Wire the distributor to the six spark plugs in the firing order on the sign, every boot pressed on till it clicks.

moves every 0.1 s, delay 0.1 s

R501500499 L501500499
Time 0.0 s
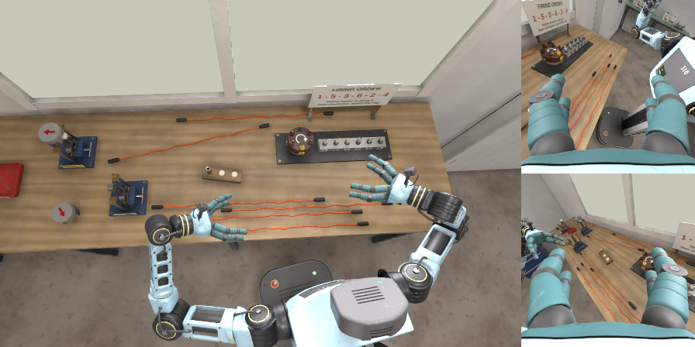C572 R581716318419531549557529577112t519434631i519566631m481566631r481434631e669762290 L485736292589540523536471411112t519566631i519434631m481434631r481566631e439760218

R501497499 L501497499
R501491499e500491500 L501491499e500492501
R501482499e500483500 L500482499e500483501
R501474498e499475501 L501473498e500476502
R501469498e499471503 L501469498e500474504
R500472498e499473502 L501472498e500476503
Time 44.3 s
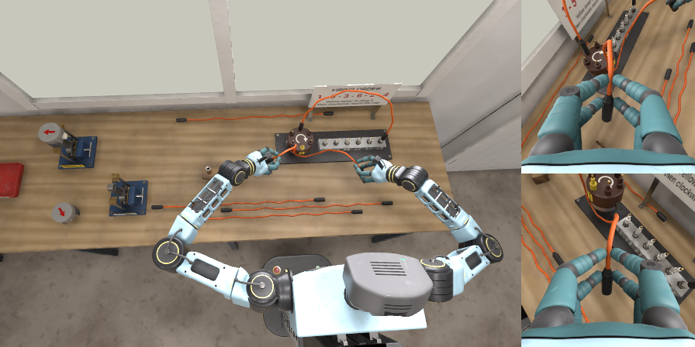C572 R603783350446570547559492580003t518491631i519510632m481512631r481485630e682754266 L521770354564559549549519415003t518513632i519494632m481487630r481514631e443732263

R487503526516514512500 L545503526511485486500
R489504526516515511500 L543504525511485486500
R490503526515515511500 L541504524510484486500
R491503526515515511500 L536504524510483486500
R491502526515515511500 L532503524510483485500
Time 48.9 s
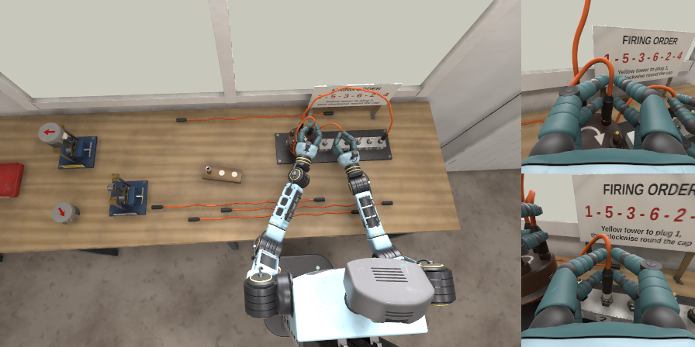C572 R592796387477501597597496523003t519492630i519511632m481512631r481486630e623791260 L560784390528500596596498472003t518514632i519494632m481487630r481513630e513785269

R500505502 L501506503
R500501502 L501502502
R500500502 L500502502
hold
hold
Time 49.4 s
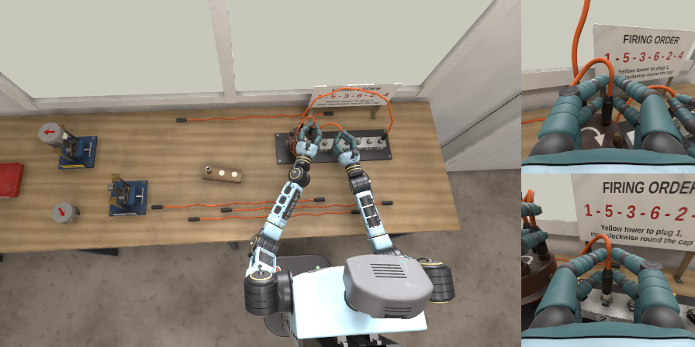C572 R592796387477503597597496523003t519492630i519511632m481512631r481486630e624792260 L560784391528502596596497472003t518514632i519494632m481487630r481513631e509785270

hold
R500499501 L501500500
R500498501t500535474i500451453m500454457r500546460 L501498500i500548450m500546459r500453458
Rt500526483i500459468m500462471r500538473 Lt501469480i500539467m500538473r500461472
R500498500t500506495i500484490m500485491r500516492 Lt501489493i500512490m500515492r500484492
Rt500490500i500506498m500506499r500497500 Lt501504498i500489499m500496500r500504500
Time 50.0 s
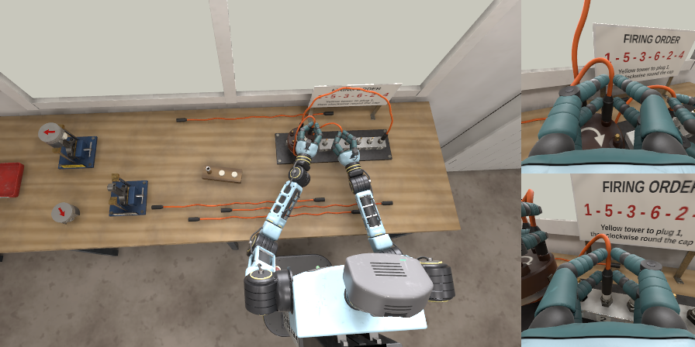C572 R592796387477504597597496523003t519492630i519511632m481512631r481486630e624792260 L560784391528503596596497472004t518514632i519494632m481487630r481513631e508785271

R500498500t500488501i500510499m500508500r500494501 Lt501507499i500485500m500493501r500507500
Rt500487502i500512500m500508501r500494501 Lt500508500i500484501m500493501r500508500
Rt500494501i500507501r500495501 Li500491501m500494501
Rt500499500m500502500r500498500 Lt500501500i500497500r500502500
Rr500501500 Lr500499500
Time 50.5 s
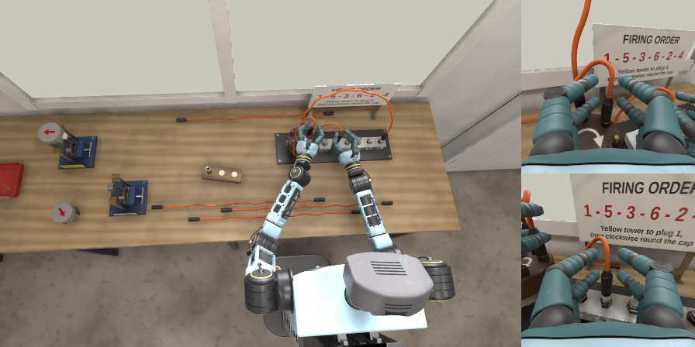C572 R592795388477504597597496523026t519479631i519521631m481521631r481479631e624792260 L560783391528503596596497472026t518521631i519479631m481479631r481521631e508785271

Ri500499500m500499500r500501500 Li500501500m500499500
hold
Lm500501500
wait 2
R500496494 L495497491
R500492488 L489495483m500501500
R497487479500499499500 L476494473498499501500
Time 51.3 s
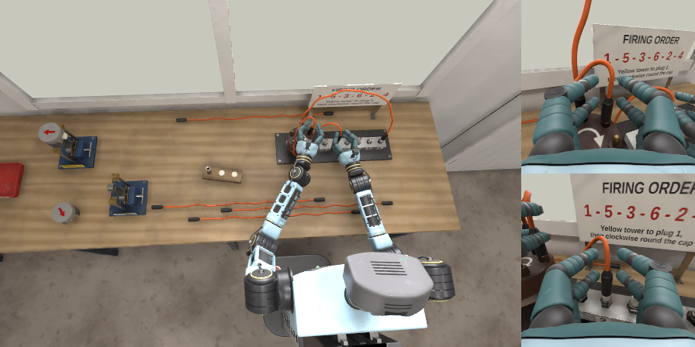C572 R592795387477504597597496523024t519479631i519520631m481520631r481480631e624792259 L560783391529503596596497472024t519521631i519480631m481479631r481520631e508785270

R492484473500497497500t500496500i500504500m500504500r500496500 L465494467494499502500t500503500i500496500m500496500r500504500
R485485471499493494500e525501486 L455496466489497505500
R478489472498488491500t500497500 L452499468484496508500
R474494475497485489500 L451501472481495511500
R471498477497482488500 L450502474480496513500
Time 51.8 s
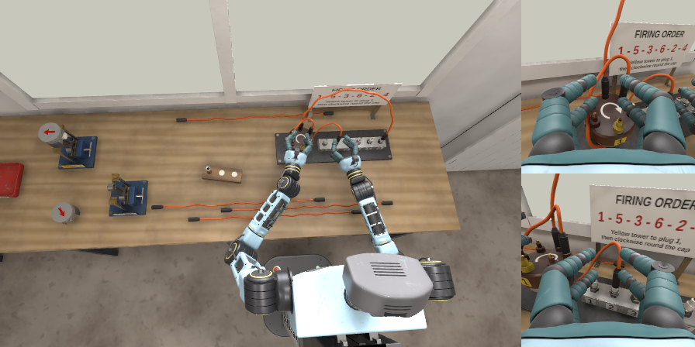C572 R588790377470507595595491530031t519476631i519523631m481523631r481476631e631792253 L545782378525515596597498475030t519523631i519477631m481476631r481523631e487785264

R469500479496481487500 L448503475481497515500e450473499
R467502479495480487500 L446504476482498516500e452470497
R467502479494480487500 L444504476483499517500e454467495
R467504480493480487500 L443504477484501518500e456465492
R467504480492481487500 L443505477485504519500e457461488
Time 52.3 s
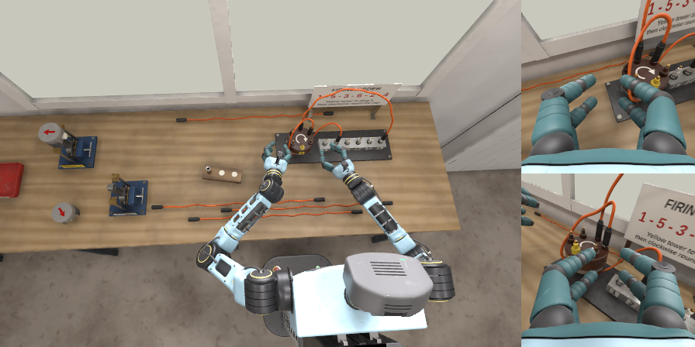C572 R574790367448520583580477555032t519476631i519524631m481524631r481476631e649786261 L522784366514545588597513478031t519524631i519476631m481476631r481524631e465774261

R467505481491481487500 L443506478486507519500e459457485
R467506481491482488500 L443506479487509518500
R468506482490483488500 L444505479487511517500
R468506482490485488500 L445506479487513516500
R469506482489486487500 L446505480487515515500
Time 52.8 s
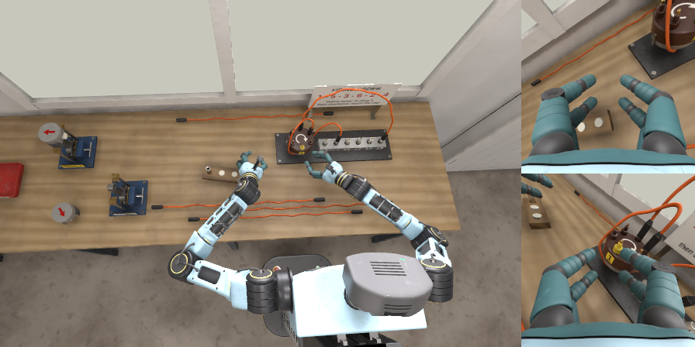C572 R559793358434540564557472577032t519476631i519524631m481524631r481476631e656777276 L497787356508565575587532463031t519524631i519476631m481476631r481524631e447755254

R469507482489487487500 L447506481488515514500
R470507481489488487500 L448506481488516512500
R471508481489489487500 L448507481487516511500
R472509480489489486500 L448507481487517511500
R474511478489490485500 L448507481487517510500
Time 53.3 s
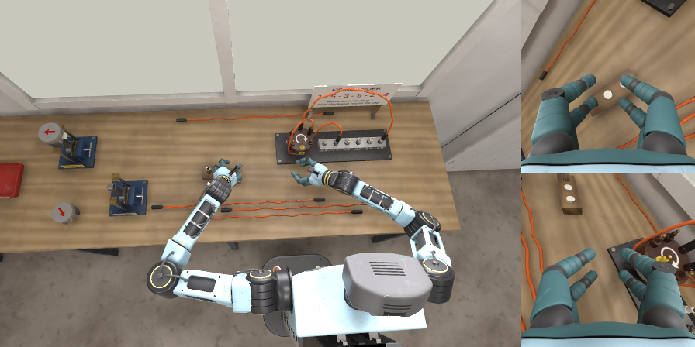C572 R545797350434562543536476590032t519476631i519524631m481524631r481476631e648772289 L474791347509580559568539438031t519524631i519476631m481476631r481524631e439735245

R476513475489491484500 L448508480486517510500
R483515472489492483500e471490518 L447509480486517509500
R492516471489492482500 L447509479486517509500
R506516472490493480500 L446510479485517508500
R518515474490493480500 L446511478485517508500
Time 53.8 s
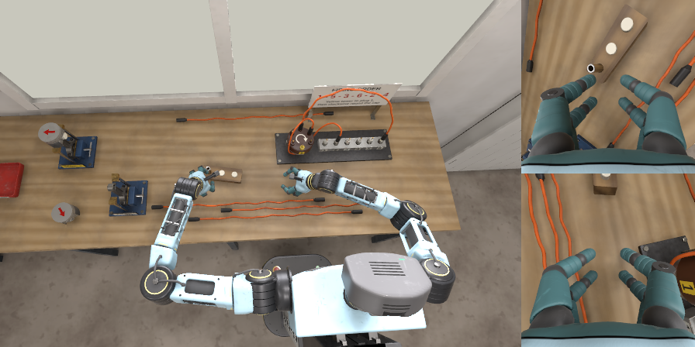C572 R536803338448582523518484597032t519476631i519524631m481524631r481476631e635768297 L450795338510591539544532416031t519524631i519476631m481476631r481524631e438728242

R527513478491493479500 L447513478485516508500
R533510483491493479500 L448514478486515508500
R535508486492493479500 L450515479486514507500
R534506489493494479500 L453516479487512507500
R532506491495494481500 L458516480488511506500
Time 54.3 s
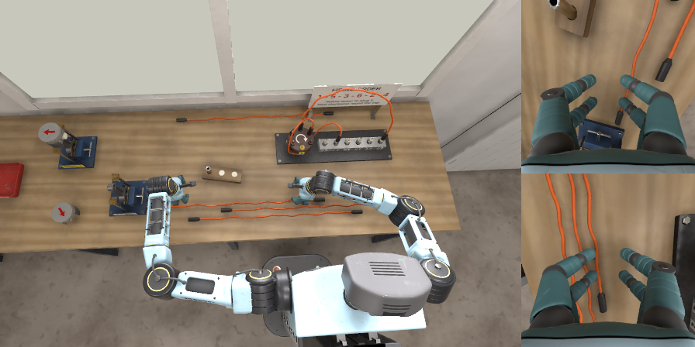C572 R547809329474596507504494600032t519476631i519524631m481524631r481476631e633764300 L426801329507598517520515403031t519524631i519476631m481476631r481524631e439734245

R529505493496495483500 L463516481489509506500
R527504493497496487500 L469516483492507505500
R524503494498497491500 L475516484494505504500
R520502495498498495500 L481515486
R516501496499499497500 L486513488498501502500
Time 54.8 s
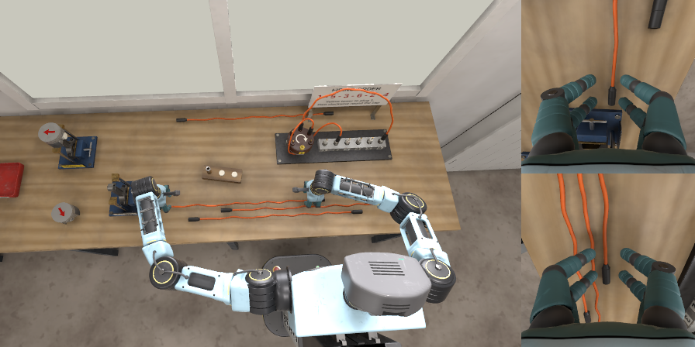C572 R560812326497600501496499600032t519476631i519524631m481524631r481476631e634762301 L410809320502600502506502400031t519524631i519476631m481476631r481524631e441740250

R510501497 L491508492
hold
hold
hold
hold
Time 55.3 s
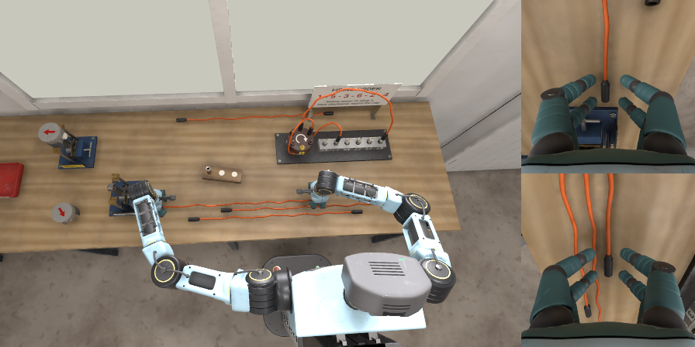C572 R564812325500600500495500600032t519476631i519524631m481524631r481476631e637762301 L406813317500600500505500400031t519524631i519476631m481476631r481524631e441741251

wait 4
R502500499 L503499498
hold
hold
R502499499
hold
hold
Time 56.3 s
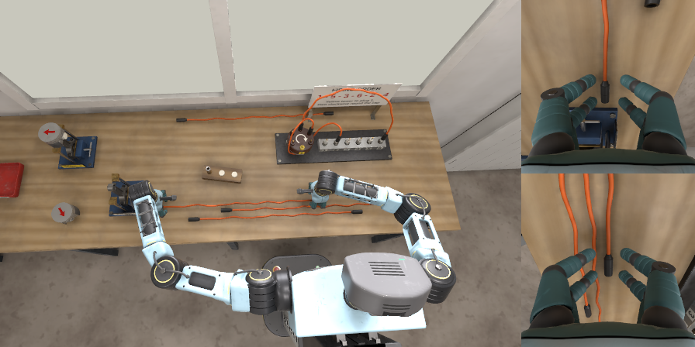C572 R564813325500600500495500600032t519476631i519524631m481524631r481476631e637762301 L406813317500600500505500400031t519524631i519476631m481476631r481524631e441741250

R500502500t500505500i500496500m500496500r500505500 L502501500500501500500t500497500i500503500m500504500r500497500
R500505500500501500500t500509498i500486496m500486496r500514496 L502504501t500491498i500514496m500515496r500486496
R499511500t500504500i500496500m500496500r500504500e496500501 L503510502499502500500t500498500i500503500m500503500r500497500
R499516500500501500500t500512496i500481493m500482493r500519493 L503515503t500488496i500519493m500519493r500482494
R499518499t500498501i500504502m500504502r500496502 L503517502t500503502i500496502m500495502r500504502
R500518499i500505502r500495502 L502517501t500504502m500494502
